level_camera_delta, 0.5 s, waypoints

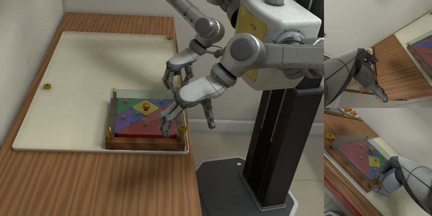R 100 716 1163, 0 100 -1, -96 0 -27, 18, tips 16 33 134, 25 67 135, 6 68 134, -11 44 62. L 100 577 765, 0 100 0, 97 0 24, 104, tips 9 10 133, 25 -112 135, 6 -113 135, -11 -113 131. Base. Camera 810, 3 57 82, 100 -6 0

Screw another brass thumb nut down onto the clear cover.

R500501500502618501485t500517495i499493498m500493498r500502498 L500500500 B500500500
